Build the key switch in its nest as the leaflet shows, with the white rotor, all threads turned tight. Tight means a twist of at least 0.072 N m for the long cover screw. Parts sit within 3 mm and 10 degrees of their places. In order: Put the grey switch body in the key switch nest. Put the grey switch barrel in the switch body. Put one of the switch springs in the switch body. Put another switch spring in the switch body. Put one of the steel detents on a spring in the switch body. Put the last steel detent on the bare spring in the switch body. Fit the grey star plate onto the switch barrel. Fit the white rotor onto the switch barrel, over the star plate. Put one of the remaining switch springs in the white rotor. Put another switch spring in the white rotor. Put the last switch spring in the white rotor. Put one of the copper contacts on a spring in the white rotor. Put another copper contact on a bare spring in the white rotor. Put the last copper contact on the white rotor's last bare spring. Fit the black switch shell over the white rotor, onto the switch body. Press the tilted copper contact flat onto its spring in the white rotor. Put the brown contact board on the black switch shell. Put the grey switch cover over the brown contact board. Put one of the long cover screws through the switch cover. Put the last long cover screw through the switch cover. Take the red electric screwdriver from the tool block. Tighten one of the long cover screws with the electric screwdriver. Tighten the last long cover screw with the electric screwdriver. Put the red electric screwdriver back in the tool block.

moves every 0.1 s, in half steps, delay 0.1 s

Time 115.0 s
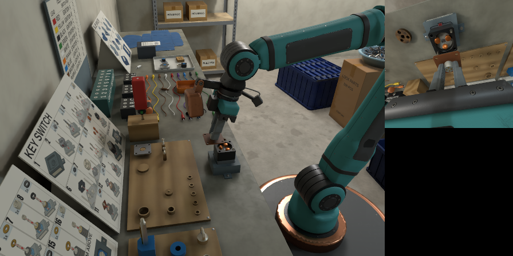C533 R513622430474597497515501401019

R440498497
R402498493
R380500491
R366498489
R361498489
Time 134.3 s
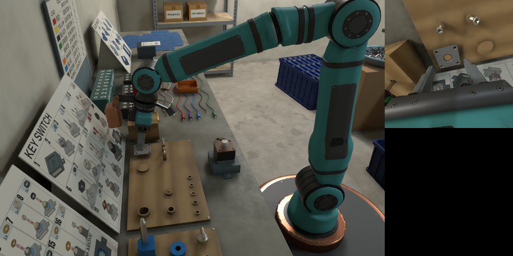C533 R454641448480598497514500401066

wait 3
R502496499
hold
hold
R504512499500498500503
R506528500
R506536500
R504532501
R504520501
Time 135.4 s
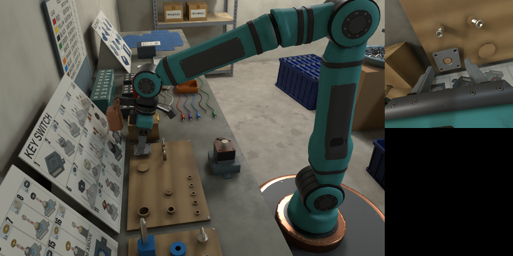C533 R455645448480598497515500401069

hold
R502500499
hold
hold
R502496499499500502460
R502496501499500502460
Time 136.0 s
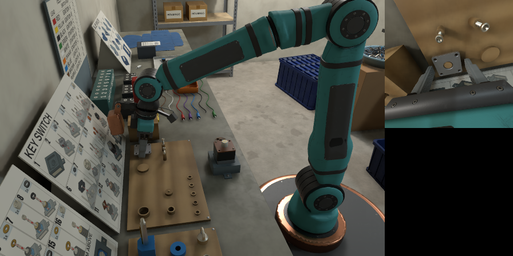C533 R455647448480598497515500401068

R502496501499500502460
R502498501500500500490
R502484499500500500490
R502460499500500500490
R511426497
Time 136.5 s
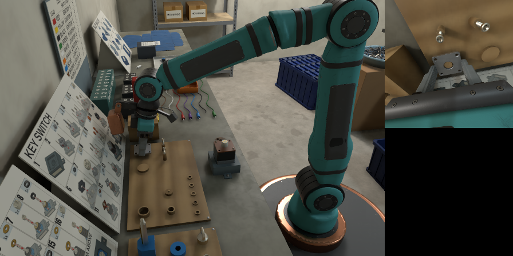C533 R455645448479598497515500401055

R525396493
R552388486
R582398479
R611426473
R629456468
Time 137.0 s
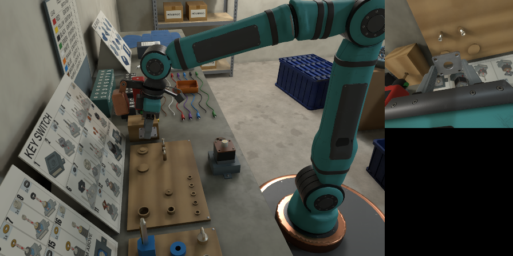C533 R463627446479598497515500401055

R638480466501498498500
R640492465
R642498466
R642498466
R642498466
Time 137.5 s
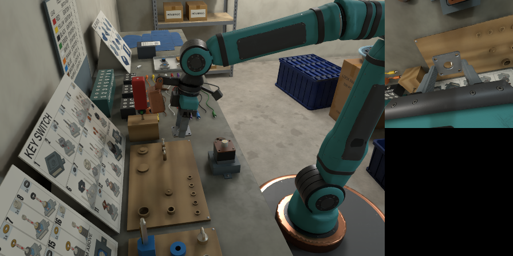C533 R494624438479598497516500401055

R640498465
R631498468
R612498473
R581498481
R545498489
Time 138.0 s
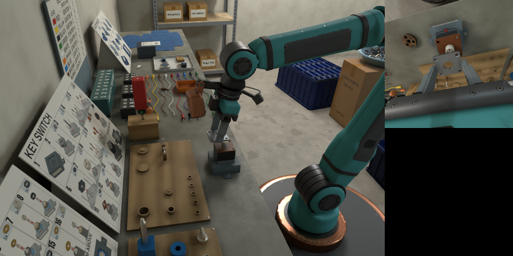C533 R519623432479598497516500401055

hold
hold
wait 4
R501500502
hold
hold
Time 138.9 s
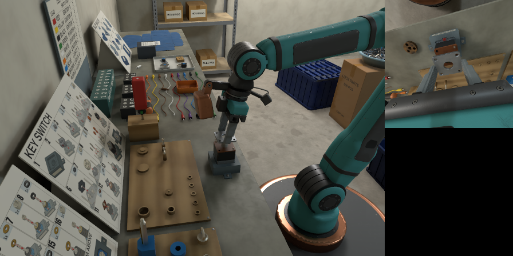C533 R521624432480598497516500401055

hold
R502510501500502500500
R502522501
R502530501
R500528500
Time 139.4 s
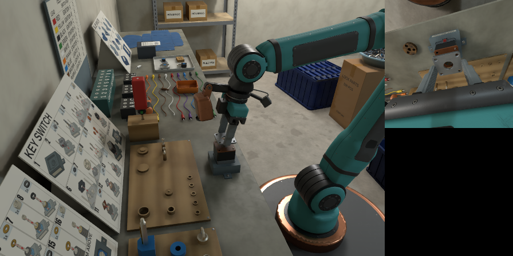C533 R521627432480598497515500401055

R500526500
R502524501
hold
hold
hold
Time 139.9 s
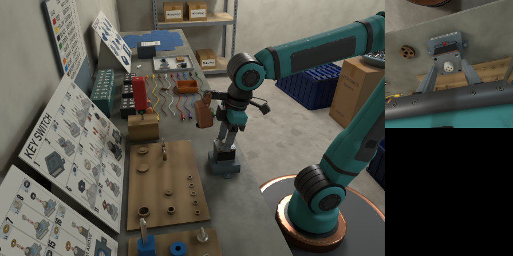C533 R521631432480598497515500401055

hold
R502500501502500501510
R502500501502500501507
hold
hold
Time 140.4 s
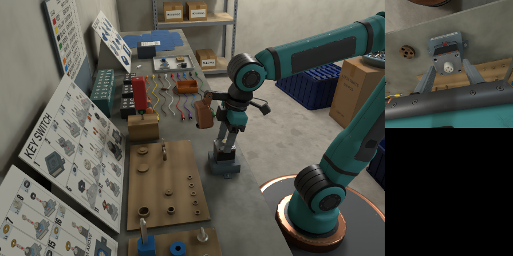C533 R521631432480598498515501401062

R498486501
R493462502
R469450505499500496500
R430452510500500492500
R393470514500500485500
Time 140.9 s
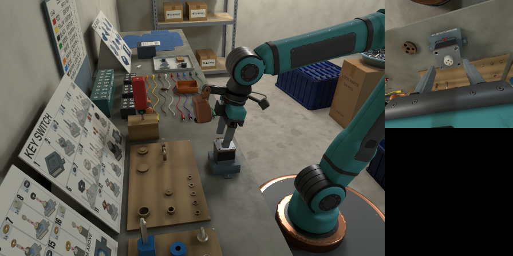C533 R517625432481598498515501401062

R370484517501500484500
R363494517501500482500
R365500518503500482500
R371510518503500484500
R380522518502500486500
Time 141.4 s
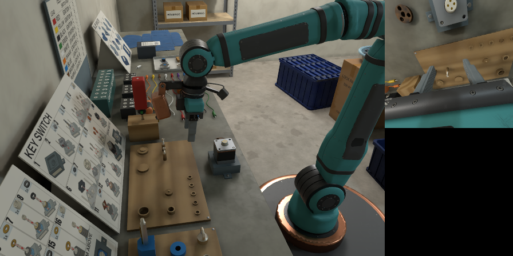C533 R490624435494600499515500401062

R399536516502500488500
R428550510
R459548504502500494500
R483530501
R496512501
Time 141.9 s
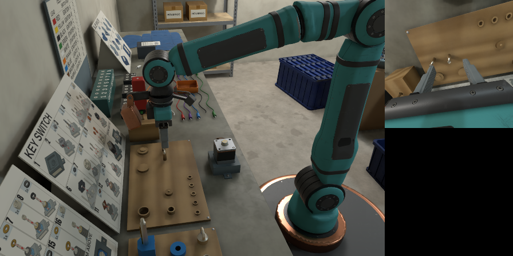C533 R475632438500600500515500401062

hold
hold
hold
R502512499499500502460
R502526499499500502460
R502534499500500500461
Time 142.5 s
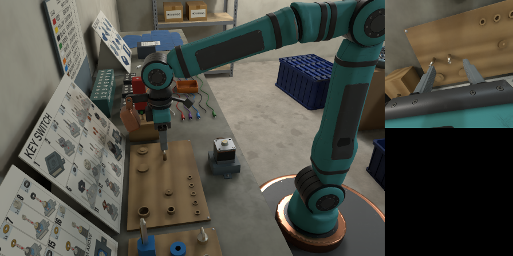C533 R475633438500600500515500401056

R502530499
R502520499
hold
hold
hold
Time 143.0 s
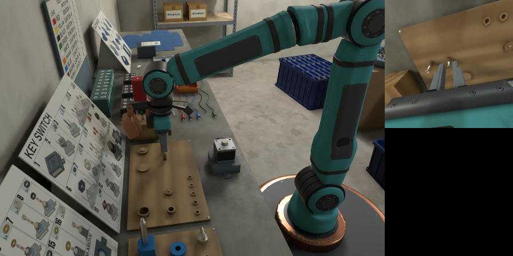C533 R475639437500600500515500401017

hold
R502498501501500502483
hold
hold
R502496499500500500500
R501484498
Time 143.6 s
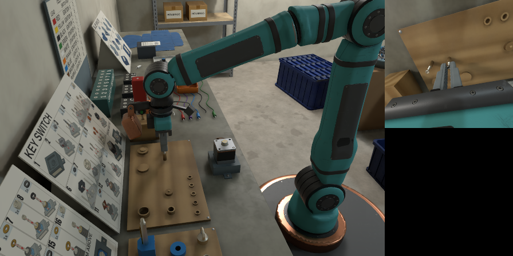C533 R475639437499600500515500401008

R502460499
R509428498500498500500
R523398494500494500500
R548390487500486500500
R578400478500476500500
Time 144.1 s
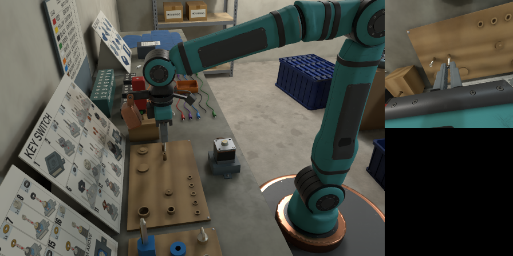C533 R478625437499600500518500402008

R607430470500468500500
R627458465500464500500
R636480464501462498500
R639494463499460498500
R627498465499462498500
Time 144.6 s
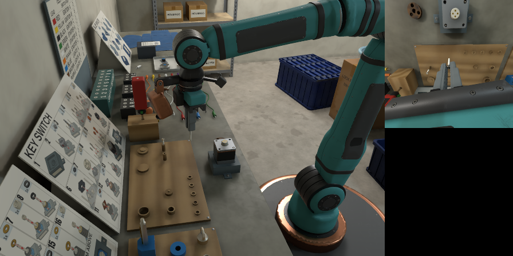C533 R502616430499600501541501409008

R612500469498468499500
R580500478500476500500
R548500487
hold
hold
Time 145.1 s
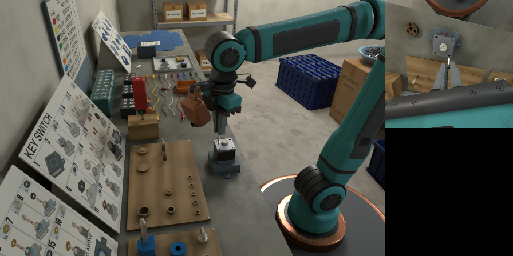C533 R517616425499600501556501417008

hold
R502512501501500498500
R504526501501500496500
R504534501
R504536501
R502540501
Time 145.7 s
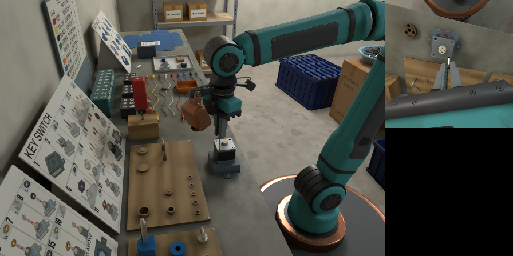C533 R518620425501600501556500417008

R502548501
R502548501
R502540501
R502526501
hold
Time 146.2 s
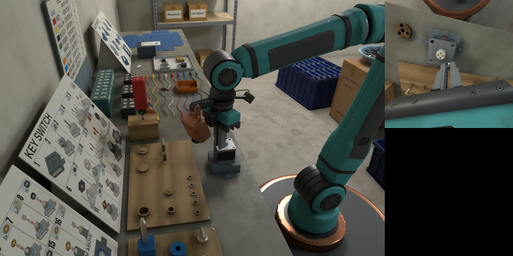C533 R518629426501600501556500417008

hold
hold
hold
R502500501500500500510
R502500501500500500509
hold
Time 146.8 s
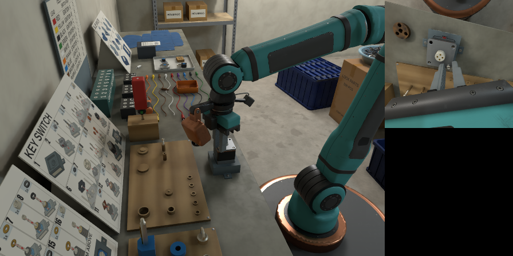C533 R518630426501600501556500417018

hold
R500486500
R499466502
R479454513
R449454531
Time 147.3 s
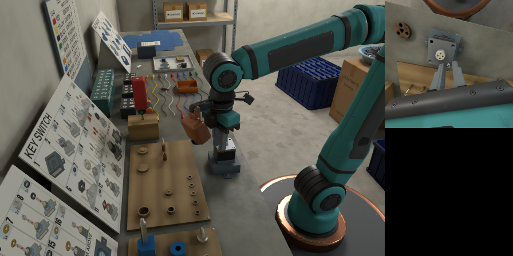C533 R517627426501600501556500417017

R417468548
R395480558
R390490561499500502500
R387496562
R390500561
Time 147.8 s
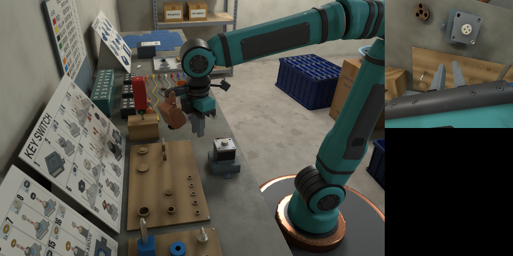C533 R500622435501600500556500417017

R392504561
R399516557499500502500
R409530552
R427544541
R450552527
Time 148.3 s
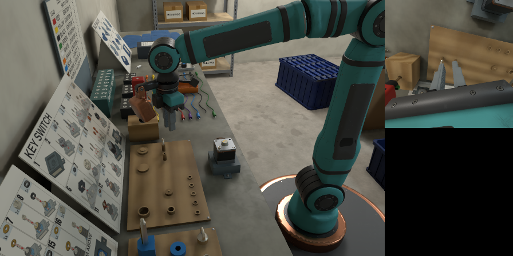C533 R477627448501600499556499417017

R473546515
R489528507
hold
hold
R502498499
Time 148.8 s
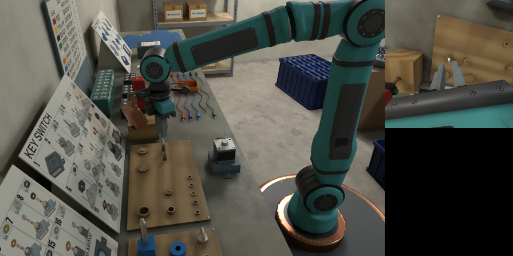C533 R473633450500600500556500417017

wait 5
R502498499
hold
hold
R503512497
R505524497
R505532497
R502528499
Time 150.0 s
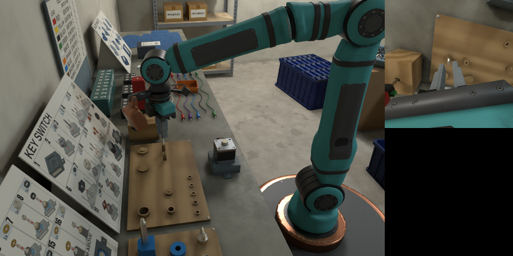C533 R473636449500600500556500417017

R502518501
hold
hold
hold
R502496499500500500483
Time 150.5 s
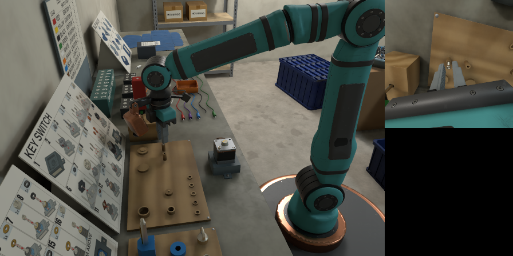C533 R473639449500600500556500417017

hold
hold
hold
R502494501
R502474501
R504446499
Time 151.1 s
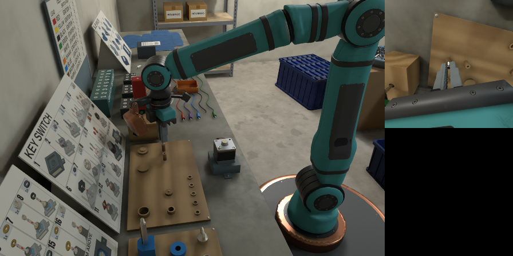C533 R473638449500600500556500417008

R516412496
R531390493
R563394486
R592414478
R619446473
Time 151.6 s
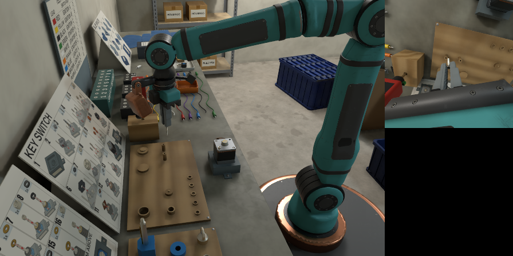C533 R479621448500600500556500417008

R632470471
R638486471
R639494469
R639498469
R636498470
